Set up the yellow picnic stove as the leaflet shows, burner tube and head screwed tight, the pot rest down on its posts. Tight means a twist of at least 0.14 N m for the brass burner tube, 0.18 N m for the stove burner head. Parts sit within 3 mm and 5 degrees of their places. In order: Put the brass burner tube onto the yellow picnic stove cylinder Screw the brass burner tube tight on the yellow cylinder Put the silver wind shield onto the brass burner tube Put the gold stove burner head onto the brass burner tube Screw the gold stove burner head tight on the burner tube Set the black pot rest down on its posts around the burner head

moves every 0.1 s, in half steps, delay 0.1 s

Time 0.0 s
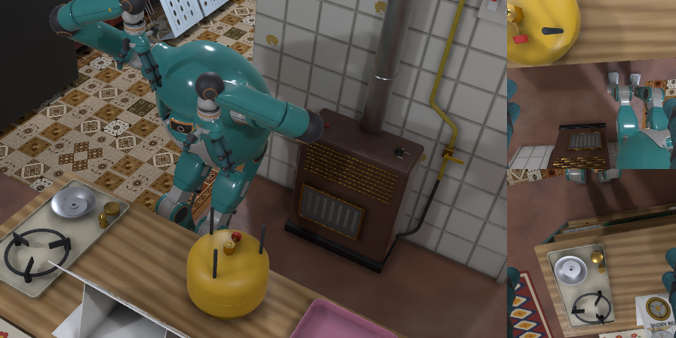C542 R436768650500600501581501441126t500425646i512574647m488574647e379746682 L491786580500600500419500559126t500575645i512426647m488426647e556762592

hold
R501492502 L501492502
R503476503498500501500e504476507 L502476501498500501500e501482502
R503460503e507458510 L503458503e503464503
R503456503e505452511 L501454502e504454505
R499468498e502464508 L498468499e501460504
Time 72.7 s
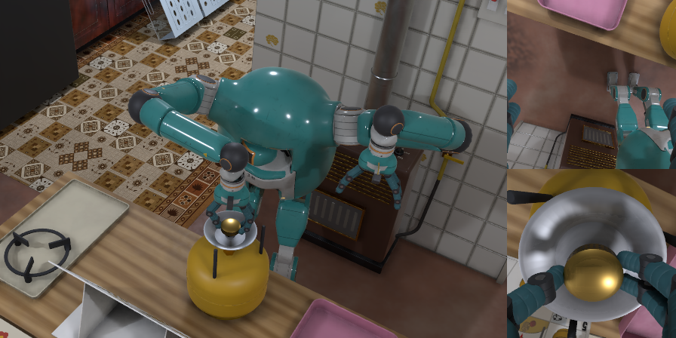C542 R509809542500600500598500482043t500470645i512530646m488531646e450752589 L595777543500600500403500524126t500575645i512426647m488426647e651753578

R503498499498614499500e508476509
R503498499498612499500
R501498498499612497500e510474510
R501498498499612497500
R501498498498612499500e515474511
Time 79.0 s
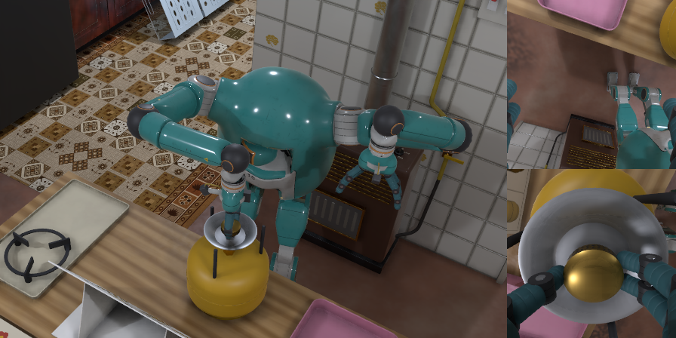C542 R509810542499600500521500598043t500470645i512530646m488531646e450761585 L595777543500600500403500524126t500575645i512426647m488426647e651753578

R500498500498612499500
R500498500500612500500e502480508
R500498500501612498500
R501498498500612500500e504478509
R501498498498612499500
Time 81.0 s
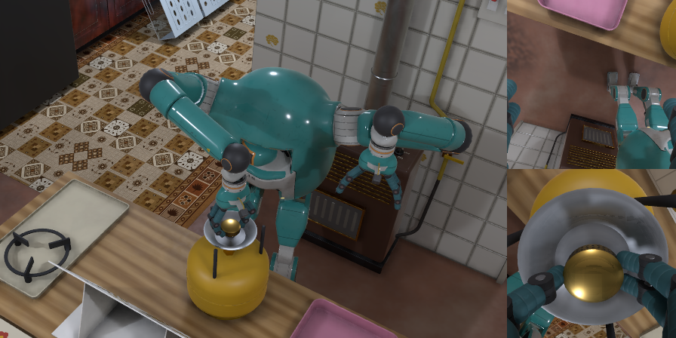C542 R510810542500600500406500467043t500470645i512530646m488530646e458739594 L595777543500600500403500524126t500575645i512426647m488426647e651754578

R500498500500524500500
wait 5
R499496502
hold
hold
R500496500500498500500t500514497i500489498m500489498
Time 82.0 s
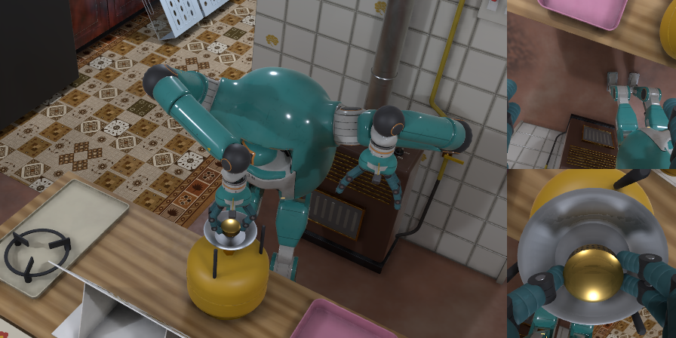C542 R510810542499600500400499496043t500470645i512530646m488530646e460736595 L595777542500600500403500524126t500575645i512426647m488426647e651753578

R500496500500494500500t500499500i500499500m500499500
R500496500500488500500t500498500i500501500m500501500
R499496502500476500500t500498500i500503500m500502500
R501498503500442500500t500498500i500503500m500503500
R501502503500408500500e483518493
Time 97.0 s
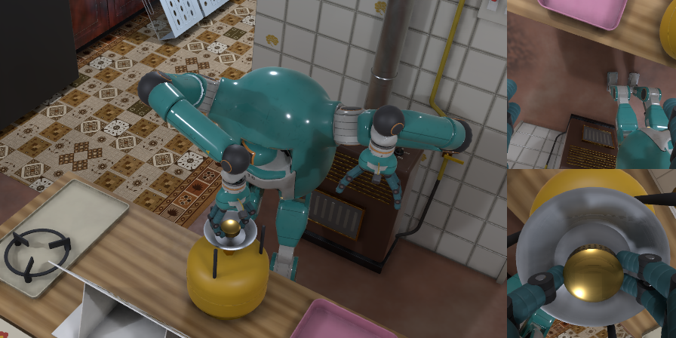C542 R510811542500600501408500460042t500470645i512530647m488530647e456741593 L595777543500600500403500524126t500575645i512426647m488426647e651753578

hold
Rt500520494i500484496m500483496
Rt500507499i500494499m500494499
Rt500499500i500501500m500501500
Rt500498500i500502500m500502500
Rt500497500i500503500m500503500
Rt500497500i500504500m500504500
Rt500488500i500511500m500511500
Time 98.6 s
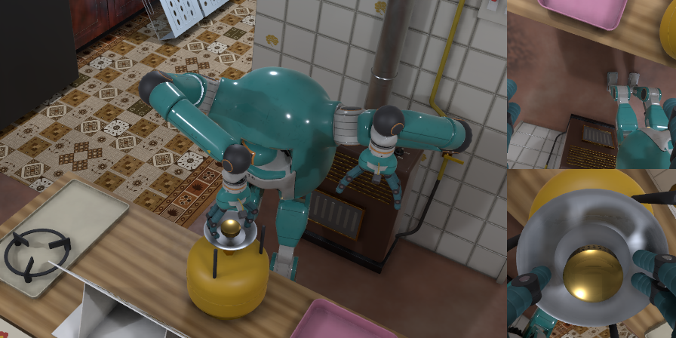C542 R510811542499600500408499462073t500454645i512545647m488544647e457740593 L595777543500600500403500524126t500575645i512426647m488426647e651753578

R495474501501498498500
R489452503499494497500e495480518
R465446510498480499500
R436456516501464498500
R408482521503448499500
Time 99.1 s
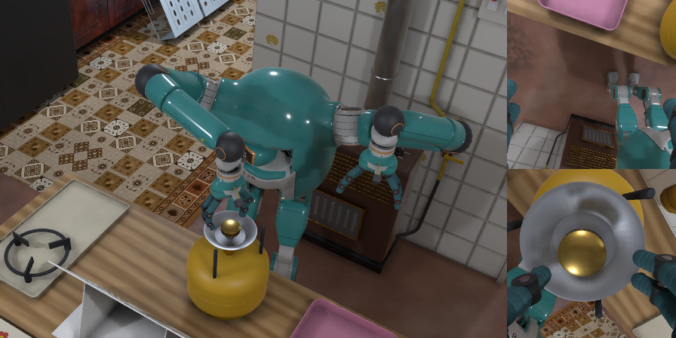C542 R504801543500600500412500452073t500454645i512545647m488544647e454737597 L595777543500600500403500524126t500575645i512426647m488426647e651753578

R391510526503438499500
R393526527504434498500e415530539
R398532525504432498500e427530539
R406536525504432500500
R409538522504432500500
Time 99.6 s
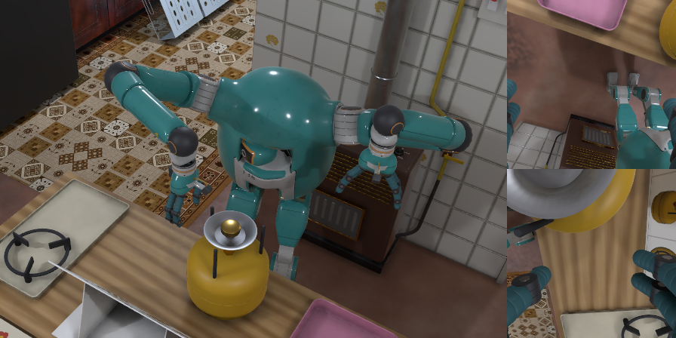C542 R477805550502600503454504412073t500454645i512545647m488544647e433744607 L595777543500600500403500524126t500575645i512426647m488426647e651753578

R413536520504430500500
R416536519504430500500
R419536521505430503500e464528530
R419536521505430503500e471520532
R419536521505430503500
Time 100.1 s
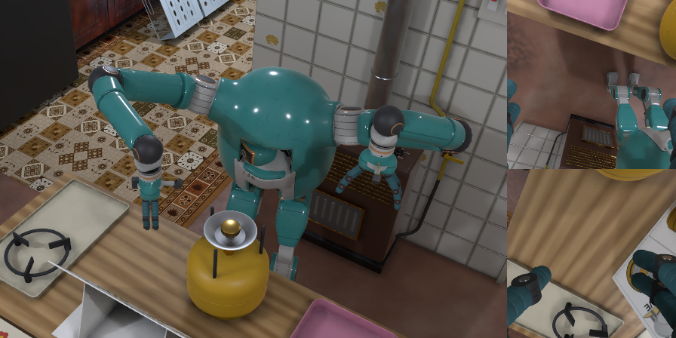C542 R454815555498600508516508402073t500454645i512545647m488544647e419753615 L595777543500600500403500524126t500575645i512426647m488426647e651753578

R420534519503430502500
R422534520503430502500
R419536521504430505500
R419536521504432505500
R419536521504430505500e479514541
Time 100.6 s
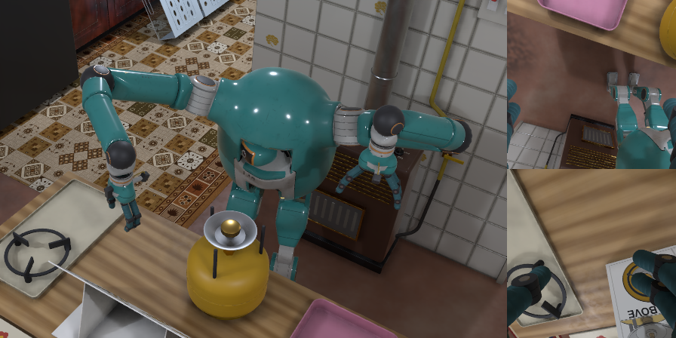C542 R432825561491599508572512432073t500454645i512545647m488544647e412760625 L595777543500600500403500524126t500575645i512426647m488426647e651754578

R416536521501430505500e480514544
R414536522501430505500e480516548
R410538525501430505500e480518551
R407540525501430505500e484514553
R405542526499434506500
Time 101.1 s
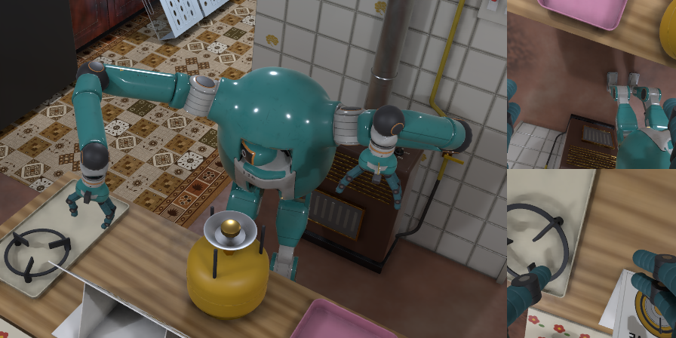C542 R409835567484599502598516489073t500454645i512545647m488544647e406764637 L595777543500600500403500524126t500575645i512426647m488426647e651753578

R404544524499438506500
R414540522500446504500
R429538519500456504500
R448538514498466503500
R465534510499476502500
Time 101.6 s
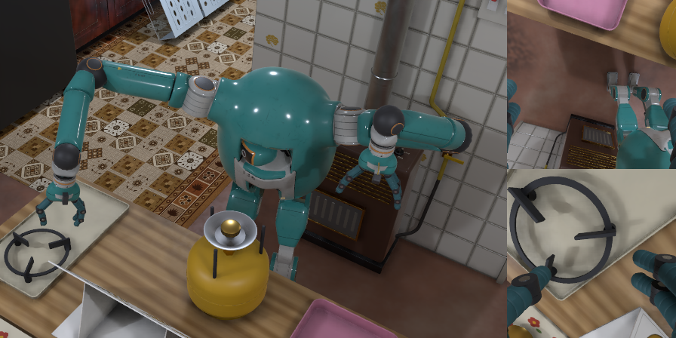C542 R386846572482598493591519537073t500454645i512545647m488544647e403768648 L595777543500600500403500524126t500575645i512426647m488426647e651753578

R484520504
R496506500500496500500
R501500498
hold
R500504500t500501500
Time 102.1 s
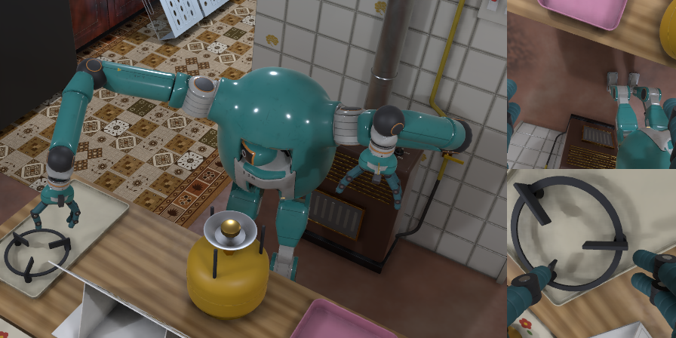C542 R383850573483598491587519544073t500454645i512545647m488544647e403769649 L595777543500600500403500524126t500575645i512426647m488426647e651753578

R500522500i500499500m500499500
R501544498
R500560500500502500500
R500566500
R500562500e500512475
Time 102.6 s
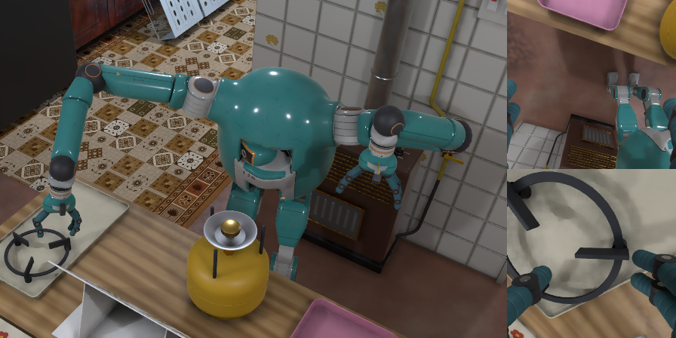C542 R383860573483598491588519544072t500455645i512544647m488544647e402771646 L595777543500600500403500524126t500575645i512426647m488426647e651753578

R500552500
R501540498
R500532500
R500516500
hold
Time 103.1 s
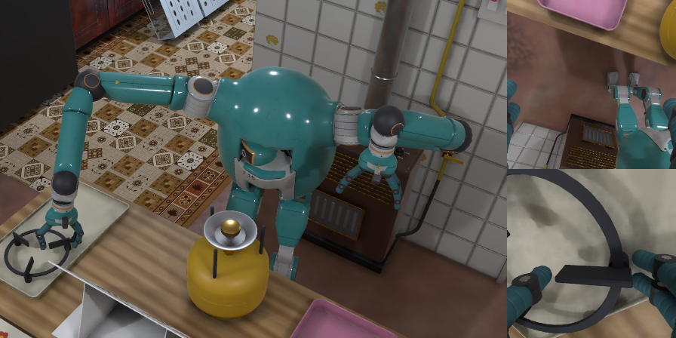C542 R383872573483598491588519544072t500455645i512544647m488544647e402775641 L595777543500600500403500524126t500575645i512426647m488426647e651753578

hold
hold
R500500500501502503500t500508500i500492499m500492499
Rt500512500i500488500m500489500
Rt500512500i500488500m500488500
Rt500511500i500488500m500488500
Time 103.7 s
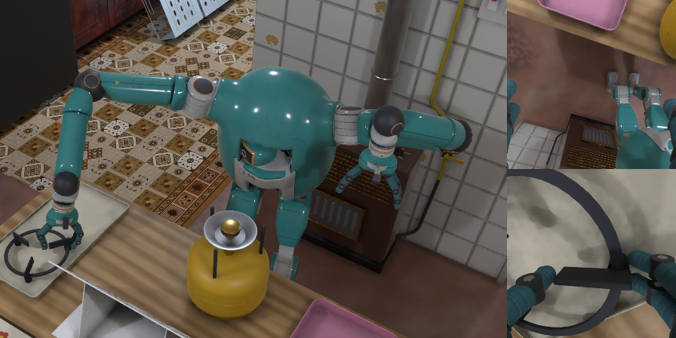C542 R383872573481598492588520543060t500461645i512538646m488538647e403775641 L595777543500600500403500524126t500575645i512426647m488426647e651753578

Rt500506499i500495499m500496499
Rt500515497i500490498m500491498
Rt500522493i500484496m500486496
Rt500521494
Rt500524493i500481496m500483496
R500496500t500523494
R500482500
R500464500
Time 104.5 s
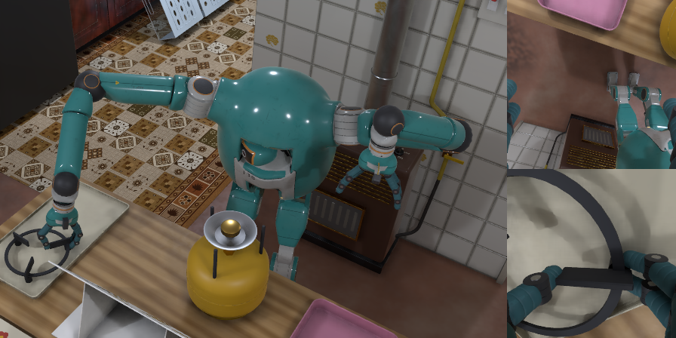C542 R383872573482598492588520543052t500465645i512535647m488534646e403775641 L595777543500600500403500524126t500575645i512426647m488426647e651753578

R503446499
R510430499500502500500
R522416494500504500500
R534410492499504502500
R554412489499504502500
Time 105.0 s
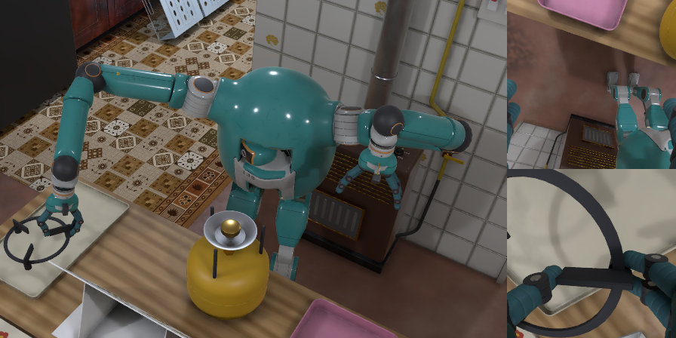C542 R387855572482598492589519541052t500465645i512535647m488534646e403771646 L595777543500600500403500524126t500575645i512426647m488426647e651753578

R571418485499506502500
R582428482499506502500
R590434480500506500500e508480477
R592440479500506500500e511476469
R594442480500506500500
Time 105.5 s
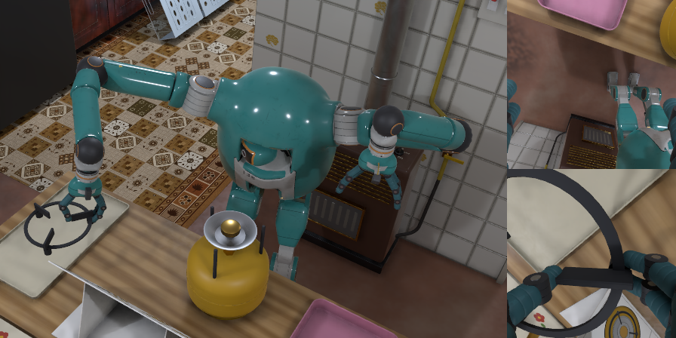C542 R407835568482598493591520537052t500465645i512535647m488534646e404766646 L595777543500600500403500524126t500575645i512426647m488426647e651753578

R594442480500506500500
R597442479500506500500
R594440480499508502500
R594440480500508500500e528466447
R594442480500508500500
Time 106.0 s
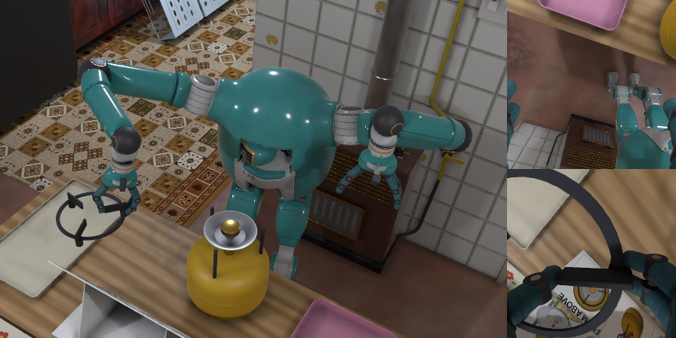C542 R432819563481598494593520531052t500465645i512535647m488534646e408760634 L595777543500600500403500524126t500575645i512426647m488426647e651753578

R592442479500506500500
R594442480500506500500
R594440480499508502500
R594440480499508502500e556462442
R594442480500506500500e562458448
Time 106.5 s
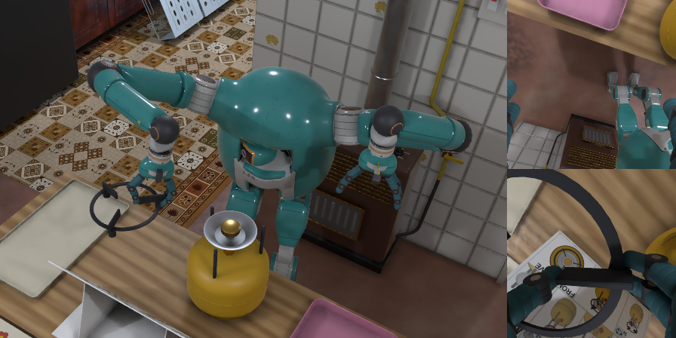C542 R457804557481598495595520524052t500465645i512535647m488534646e418751619 L595777543500600500403500524126t500575645i512426647m488426647e651753578

R594448480500506500500e566462448
R599452480500508500500e571466448
R603462480499508502500e578470448
R605476477499506502500e582476450
R607490478499506502500e583486451
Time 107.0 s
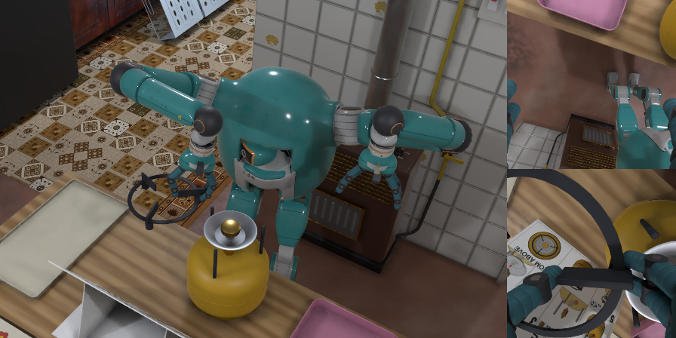C542 R484792552481598497596520518052t500465645i512535647m488534646e437742604 L595777543500600500403500524126t500575645i512426647m488426647e651753578

R607500478500506500500e585490456
R606510480500504500500e589498456
R603514480499504502500e588502463
R595518483497504501500e583506467
R581514484497504501500e574508475
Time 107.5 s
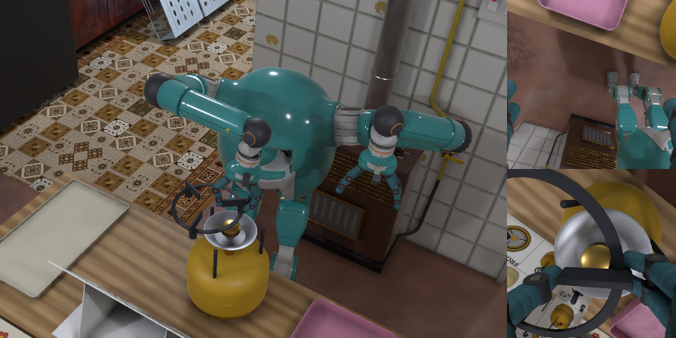C542 R512794546480598498597520513052t500465645i512535647m488534646e461740592 L595777543500600500403500524126t500575645i512426647m488426647e651753578

R565512486e564510481
R550508489500502500500e552508486
R528502495e528502495
hold
hold
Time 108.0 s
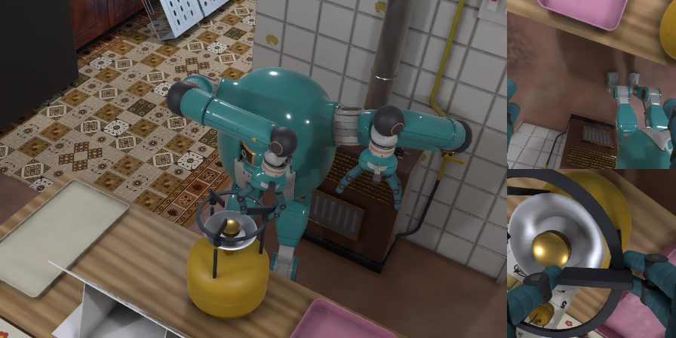C542 R526797544481598498598519511052t500465645i512535647m488534646e475742587 L595777542500600500403500524126t500575645i512426647m488426647e651753578

R497496501499500502500
R500498500
hold
R500502500501500503500
R497512501502502504500
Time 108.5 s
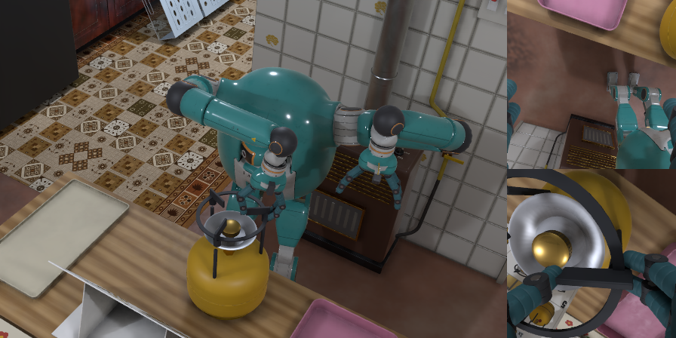C542 R526797543481598498598519511052t500465645i512535647m488534646e475743587 L595777543500600500403500524126t500575645i512426647m488426647e651754578

R497516501502502504500
R499516502502502504500
R500512500
R500508500
R500506500
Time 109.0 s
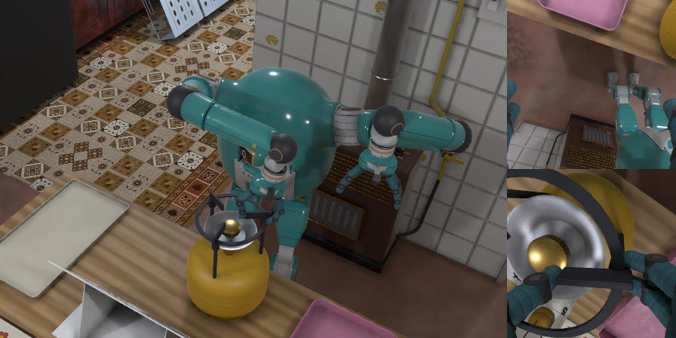C542 R525801544479598500597520510052t500465645i512535647m488534646e476745586 L595777543500600500403500524126t500575645i512426647m488426647e651754578

R500506500
R500506500
R501504503
R501506503
R500510500
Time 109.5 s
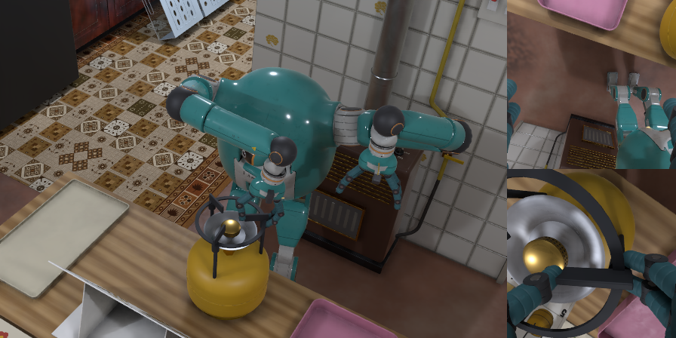C542 R525803544479598500597521510052t500465645i512535647m488534646e475745585 L595777543500600500403500524126t500575645i512426647m488426647e651754578

R500512500
R500512500
R500510500
R500510500
R500508500
